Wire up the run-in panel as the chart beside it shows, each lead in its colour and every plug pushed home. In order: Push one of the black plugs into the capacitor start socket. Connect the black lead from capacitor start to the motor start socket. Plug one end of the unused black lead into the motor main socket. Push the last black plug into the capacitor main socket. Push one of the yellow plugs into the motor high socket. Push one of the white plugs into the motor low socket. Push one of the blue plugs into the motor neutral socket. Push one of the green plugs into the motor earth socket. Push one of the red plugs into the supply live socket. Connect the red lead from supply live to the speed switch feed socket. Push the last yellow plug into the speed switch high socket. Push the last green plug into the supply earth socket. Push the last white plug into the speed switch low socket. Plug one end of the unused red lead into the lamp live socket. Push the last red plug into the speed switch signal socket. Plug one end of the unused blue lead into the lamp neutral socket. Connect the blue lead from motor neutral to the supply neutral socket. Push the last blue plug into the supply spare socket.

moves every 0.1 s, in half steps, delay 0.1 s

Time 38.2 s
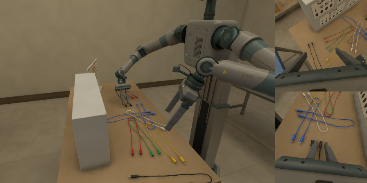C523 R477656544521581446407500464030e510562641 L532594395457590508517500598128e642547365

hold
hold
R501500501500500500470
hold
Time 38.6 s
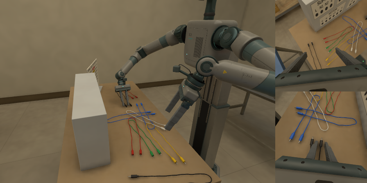C523 R477659544521582446407500464028e510564639 L533594395457590508517500598128e642547365

hold
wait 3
R501472501
R501446501500502503500
R497420497500510503500
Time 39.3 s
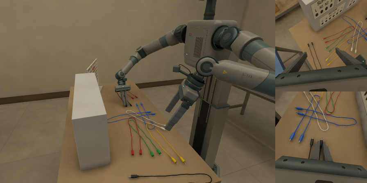C523 R477658544521582446407500464011e510564639 L533594395457590508517500598128e642547365

R496414493500522500500e501450535
R492430488499534499500
R489454486499542499500
R488472484499546499500
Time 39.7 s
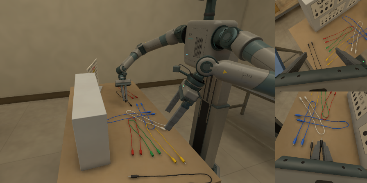C523 R476646543515582445404499473011e511557645 L533594395457590508517500598128e642547365

R488480484499548501500
R486484486499548501500
R488484487499548501500
R489484486499548499500
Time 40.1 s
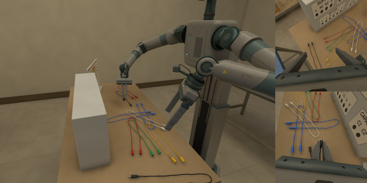C523 R473642541498582443400499503011e513554649 L533594395457590508517500598128e642547365

R488484487499548499500
R488484487500550500500
R488484487499550501500
R488484487499550501500
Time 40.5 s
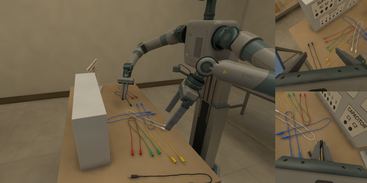C523 R471640539485582445404500526011e514556649 L533594395457590508517500598128e642547365

R486482488499550501500
R485482490499550501500
R485484490500550500500
R486484491500550500500
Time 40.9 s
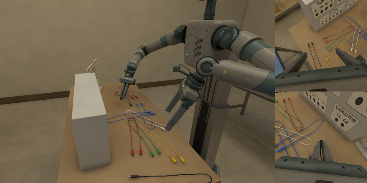C523 R469638537470582451414499552011e516562648 L533594395457590508517500598128e642547365

R486484491500550500500e495540463
R487484493499550501500e494540459
R489484494499550501500
R490486493499548501500
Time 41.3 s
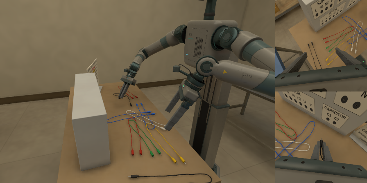C523 R466636535458582461432500573011e516568643 L533594395457590508517500598128e642547365

R485486493501548501500
R469498485500546500500
R450510479500544500500
R424528473500532500500
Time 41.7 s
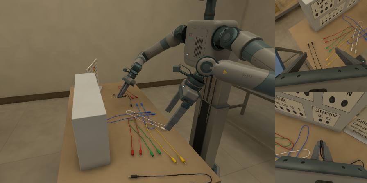C523 R464634533449582474454500589011e514575634 L533594395457590508517500598128e642547365

R409538468501520501500e472522424
R400544468
R403540468
R414528474
